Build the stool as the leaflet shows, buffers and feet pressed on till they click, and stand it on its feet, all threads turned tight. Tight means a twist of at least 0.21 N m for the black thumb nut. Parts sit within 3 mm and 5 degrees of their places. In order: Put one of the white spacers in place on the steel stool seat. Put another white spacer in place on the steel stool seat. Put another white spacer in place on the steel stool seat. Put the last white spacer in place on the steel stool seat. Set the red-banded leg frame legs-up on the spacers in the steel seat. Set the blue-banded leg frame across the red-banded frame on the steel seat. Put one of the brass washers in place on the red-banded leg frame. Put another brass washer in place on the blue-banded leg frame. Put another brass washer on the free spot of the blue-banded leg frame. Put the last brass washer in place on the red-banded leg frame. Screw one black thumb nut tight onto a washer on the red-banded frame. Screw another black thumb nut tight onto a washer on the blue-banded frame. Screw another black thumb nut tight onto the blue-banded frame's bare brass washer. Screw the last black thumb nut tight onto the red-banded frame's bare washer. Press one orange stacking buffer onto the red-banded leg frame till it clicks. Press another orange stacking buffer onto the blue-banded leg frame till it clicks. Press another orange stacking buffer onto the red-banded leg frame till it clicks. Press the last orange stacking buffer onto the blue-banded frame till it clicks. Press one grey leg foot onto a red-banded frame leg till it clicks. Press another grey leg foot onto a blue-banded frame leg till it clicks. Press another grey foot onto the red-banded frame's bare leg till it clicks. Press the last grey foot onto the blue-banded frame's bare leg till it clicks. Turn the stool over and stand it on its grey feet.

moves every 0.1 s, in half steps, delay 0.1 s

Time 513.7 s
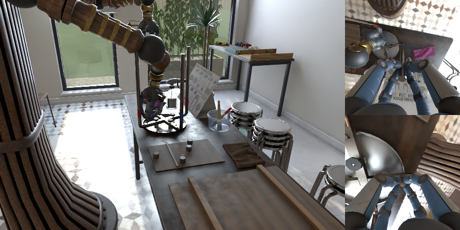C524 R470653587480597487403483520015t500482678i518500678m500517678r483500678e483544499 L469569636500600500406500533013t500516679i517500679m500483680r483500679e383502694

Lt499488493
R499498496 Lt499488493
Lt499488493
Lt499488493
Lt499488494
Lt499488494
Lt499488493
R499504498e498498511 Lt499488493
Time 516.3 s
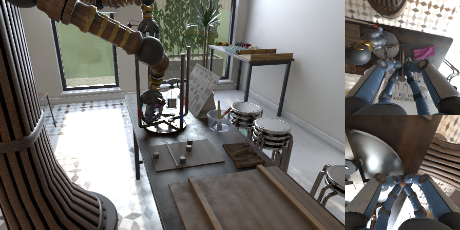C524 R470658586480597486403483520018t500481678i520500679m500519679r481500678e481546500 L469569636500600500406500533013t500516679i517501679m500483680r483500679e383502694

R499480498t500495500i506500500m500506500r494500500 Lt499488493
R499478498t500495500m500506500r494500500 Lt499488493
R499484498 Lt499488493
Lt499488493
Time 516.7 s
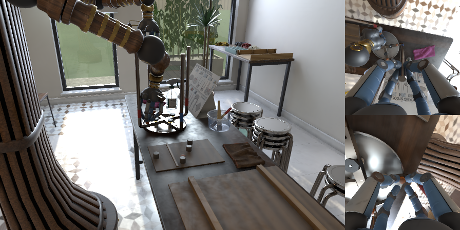C524 R470654586480597487403483520030t500475678i525500679m500525678r476500678e483544499 L469569636500600500406500533014t500516679i517501679m500483680r483500679e383502694

Lt499488493
Lt499488493
Lt499488493
R498496497t500504500i495500500m500496500r504500500 Lt499488493
Lt499488493
Rt500504500i495500500m500496500r504500500 Lt499488493
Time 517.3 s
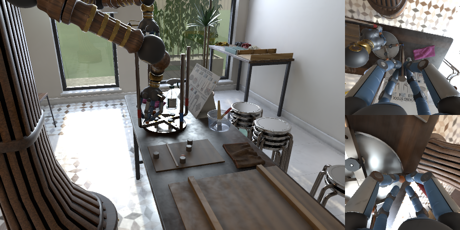C524 R470653586480597486403483520030t500475678i525500679m500525679r475500678e483544499 L469569636500600500406500533014t500516679i517501679m500483680r483500679e383502694

Rt500504500i495500500m500495500r504500500 Lt499488493
Ri495500500m500495500r504500500 Lt499488493
R499498498t500504501i495500500m500495500r504500500 Lt499488494
Rt500504501i494500500m500495500r505500500 Lt499488494
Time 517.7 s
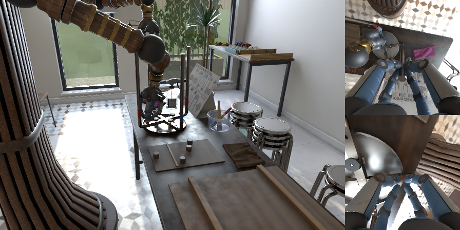C524 R470653586480597486403483520019t500481678i519500679m500520679r480500679e483544499 L469569636500600500406500533014t500516679i517501679m500483680r483500679e383502694

Rt500505500i494500500m500495500r505500500 Lt499488493
R499504498t500506500i494500500m500495500r505500500 Lt499488493
R499512498t500506500i494500500m500494500r505500500 Lt499488493
R498514497t500505500i493500499m500494500r505500500 Lt499488493
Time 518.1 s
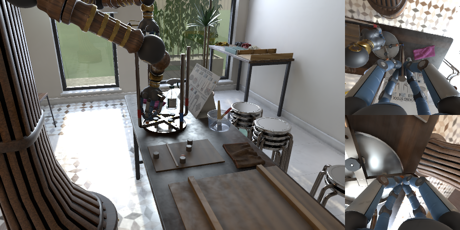C524 R470654586480597486403483520008t500487679i512500680m500514679r485500679e483545499 L469569636500600500406500533014t500516679i517501679m500483680r483500679e383502694

R499512496t500506499m501493499r506500499 Lt499488493
R500512497r507500499e495502511 Lt499488493
R498514497t500513492i480499488m501481488r517500489 Lt499488493
R498520497t500530479i457499466m500457466r540499468 Lt499488493
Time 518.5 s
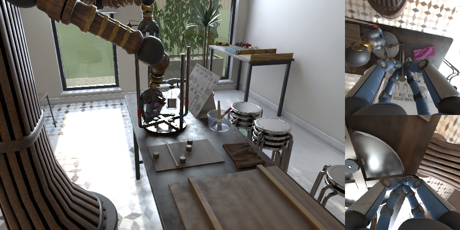C524 R470656586480597486403483520003t500490681i511501681m500512681r488501680e482545500 L469569636500600500406500533014t500516679i517501679m500483680r483500679e383502694

R498524497t500543463i437499440m500442440r555499442 Lt499488494
R498524497t500544460i435499433m500440433r557499437 Lt499488494
Lt499487493i485499491m500519489r517501490
R498516497t500542461i435498431 Lt499486492i483499490m499521488r519501489
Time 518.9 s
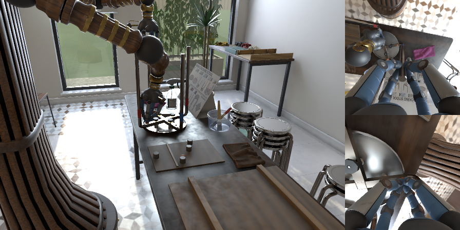C524 R470656586480597486404483520000t500493678i510502682m500512681r489502679e482545501 L469569636500600500406500533014t500516679i517501679m500483680r483500679e383502694

R496502495 Lt498484491i481500489m499523486r521500488
R496496495 Lt499486492i483500490m499521488r519500489
Lt498484491i481500489m499523486r521500488
Ri436499430m500442435 Lt498484490i480499488r522500487
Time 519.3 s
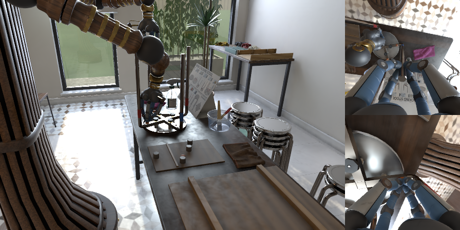C524 R470656586480597486403483520000t500493679i509501682m500510680r490501679e482546500 L469569636499600500406499533013t500516679i517501678m500483680r483500679e383502694

Lt498484490
Ri437499432 Lt499488493i486500492m500518490r516500491
R499498496t500537467i442499441m501448445r552499447 Lt499488494i486500493
Rt500515485i469499473m501472475r528499476 Lt499488493
Rt500489498i506499494m501505495r496499495 Lt499488493
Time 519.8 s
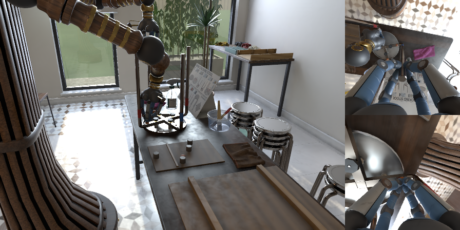C524 R470656586480597487404482520000t500493679i509501682m499510680r489501679e482546500 L469569636500600500406500533013t500516679i517501679m501483680r483500679e383502694

Rt500482501i516500497m500517500r485500500 Lt499488493
R503484500 Lt499488493
R505466504t500491502 Lt499488493
R528460515500502497500i505500501e509474513 Lt499488493
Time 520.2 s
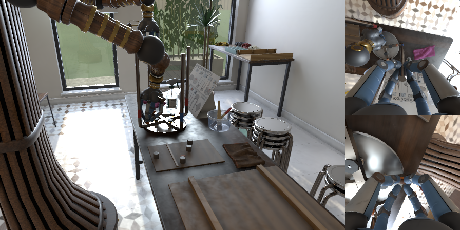C524 R470654586480597486403483520029t500475679i523500678m500523678r477500678e483544499 L469569636500600500406500533014t500517679i517501679m501483680r483500679e383502694

R558466530503504493500e505470528 Lt499488493
R576482527508510487500e505480514 Lt499488493
R582498508514518478500e510490480 Lt499488493
R557508466512522476500e517500441 Lt499488493
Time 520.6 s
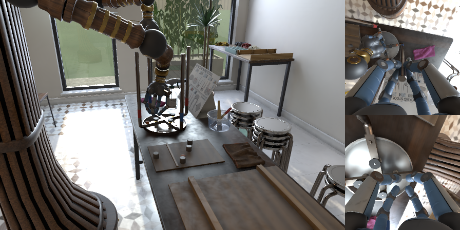C524 R484648592487599491404489525032t500474679i526500679m500526679r474500679e485539500 L469569636500600500406500533014t500516679i517501679m501483680r483500679e383502694

R518504423512522482500e523502405 Lt499486493i483500491m499520489r518500490
R492502400508520487500 Lt499487493i484500491m499518490r517500491
R484500396504516492500 Lt499488493i486500492r516500491
R481500398502510496500 Lt499488493m500517490
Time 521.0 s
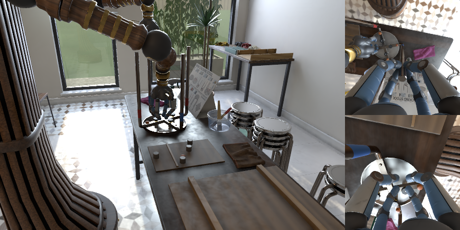C524 R489649576499600500408499540032t500474679i526500679m500526679r474500679e490539476 L469569636500600500406500533014t500517679i517501679m500483680r483500679e383502694

R479500399500506500500e502496407 Lt499486493i484500491m500520489r518500490
R488500398498506501500e500490411 Lt499488493i486500492m500517490r516500491
R502500397498506501500e496490412 Lt499488493
R519502400498510501500e491490415 Lt499488493
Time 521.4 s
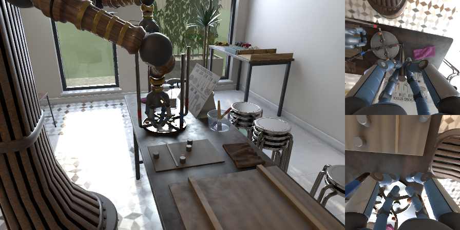C524 R486649553500600501411500545032t500474679i526500679m500526679r474500679e489538454 L469569636500600500406500533014t500516679i517501679m500483680r483500679e383502694

R537502407498518501500e488490422 Lt499488493
R551502414498522501500e485492432 Lt499488493
R562504418498524501500e486492439 Lt499488493
R567506422500526500500e485494449 Lt499488493
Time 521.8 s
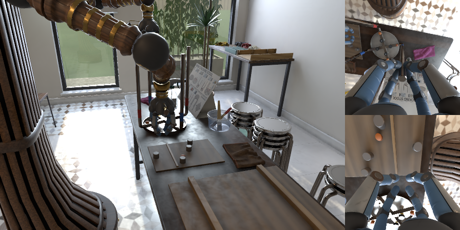C524 R494650536500600501416500555032t500474679i526500679m500526679r474500679e487536440 L469569636500600500406500533014t500516679i517501679m500483680r483500679e383502694

R571506427500528500500 Lt499488493
R569510431500526500500 Lt499488493
R565518436500524500500 Lt499488493
R550524449500520500500 Lt499488493
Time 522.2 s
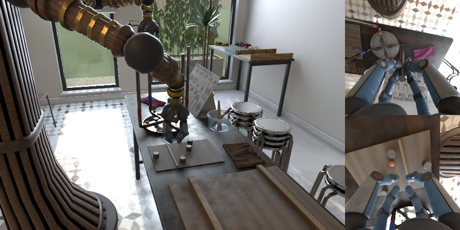C524 R510652519500600501429499571032t500474679i526500679m500526679r474500679e483536429 L469569636500600500406500533014t500516679i517501679m500483680r483500679e383502694

R533528467499512498500 Lt499488493
R516522484499506498500 Lt499488493
R503510493 Lt499488493
R499500498 Lt499488493
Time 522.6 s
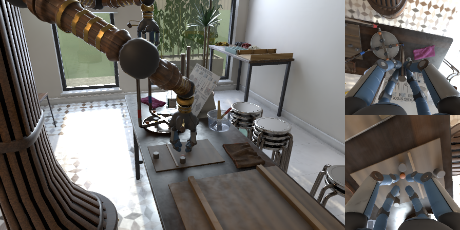C524 R518658512499600501438499578032t500474679i526500679m500526679r474500679e481539426 L469569636500600500406500533014t500517679i517501679m500483679r483500679e382502694

Lt499488493
Lt499488493
Lt499488493
Lt499488493
R497500500 Lt499488493
Lt499488493
Lt499488493
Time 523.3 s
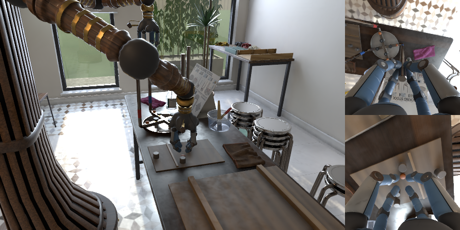C524 R518658512500600500438500578032t500474679i526500679m500526679r474500679e481539426 L469569636500600500406500533014t500517679i517501679m500483679r483500679e383502694

Lt499488493
Lt499488494
R499502498 Lt499488494
R499518498e502508513 Lt499488493
R497534500e501516519 Lt499488493
R498538501 Lt499488493
